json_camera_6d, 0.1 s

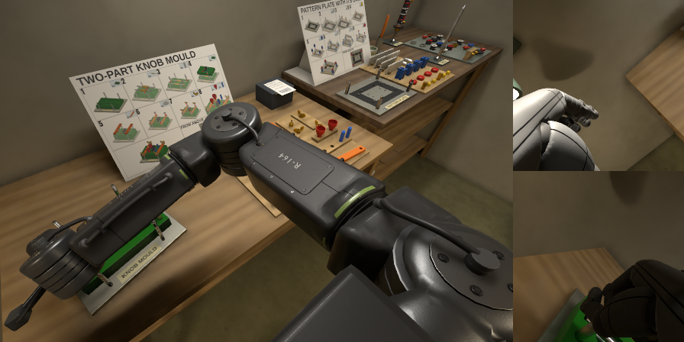R -381 178 470, -23 57 79, -82 -55 16, 0, tips 29 55 86, 17 35 54, 5 33 53, -8 32 49, -19 32 46. L -531 105 164, 0 70 72, 62 56 -55, 81, tips 13 10 103, 18 -89 104, 3 -90 105, -11 -90 102, -24 -88 86. Base. Head -38 46. Camera 537, 0 -70 -72
{"right": {"position": [-0.381, 0.178, 0.470], "rotation": [-0.531, 0.610, -0.588, -0.817, -0.553, 0.164], "gripper": 0.000, "thumb": [0.029, 0.055, 0.086], "index": [0.017, 0.035, 0.054], "middle": [0.005, 0.033, 0.053], "ring": [-0.008, 0.032, 0.049], "little": [-0.019, 0.032, 0.046]}, "left": {"position": [-0.531, 0.105, 0.164], "rotation": [0.784, -0.444, 0.434, 0.621, 0.561, -0.548], "gripper": 0.081, "thumb": [0.013, 0.010, 0.103], "index": [0.018, -0.089, 0.104], "middle": [0.003, -0.090, 0.105], "ring": [-0.011, -0.090, 0.102], "little": [-0.024, -0.088, 0.086]}, "base": [0.000, 0.000, 0.000], "head": [-0.669, 0.797]}

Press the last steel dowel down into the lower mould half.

{"right": {"position": [-0.381, 0.191, 0.486], "rotation": [-0.530, 0.610, -0.588, -0.817, -0.553, 0.163], "gripper": 0.000, "thumb": [0.029, 0.055, 0.085], "index": [0.017, 0.035, 0.054], "middle": [0.005, 0.033, 0.053], "ring": [-0.008, 0.032, 0.049], "little": [-0.018, 0.032, 0.046]}, "left": {"position": [-0.531, 0.104, 0.164], "rotation": [0.784, -0.443, 0.434, 0.621, 0.561, -0.548], "gripper": 0.081, "thumb": [0.013, 0.010, 0.103], "index": [0.018, -0.089, 0.104], "middle": [0.003, -0.090, 0.105], "ring": [-0.011, -0.090, 0.102], "little": [-0.024, -0.088, 0.086]}, "base": [0.000, 0.000, 0.000], "head": [-0.668, 0.797]}
